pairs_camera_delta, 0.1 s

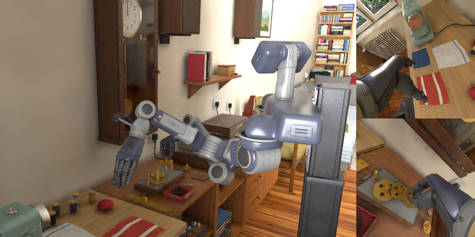R -57 198 1621, -7 97 25, -90 -17 40, 3, tips 15 35 124, 24 57 126, 6 50 125, -10 43 56, -22 42 51. L -188 197 1125, -9 92 37, 32 -32 89, 96, tips 15 12 123, 21 -106 124, 4 -106 125, -13 -107 122, -28 -104 102. Base. Camera 709, 2 -97 -24

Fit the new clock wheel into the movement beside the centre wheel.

R: position x=+1 y=+2 z=+2 grip=-3 thumb thumb_x=+1 thumb_y=+8 thumb_z=-3 index index_x=-1 index_y=-6 index_z=-2 middle middle_x=+0 middle_y=-2 middle_z=-1 ring ring_x=+0 ring_y=-1 ring_z=+1 little little_x=+1 little_y=+0 little_z=+1 | L: position x=+0 y=+0 z=+0 thumb thumb_x=+0 thumb_y=+0 thumb_z=+0 | base forward=+0 left=+0 turn_left=+0.0
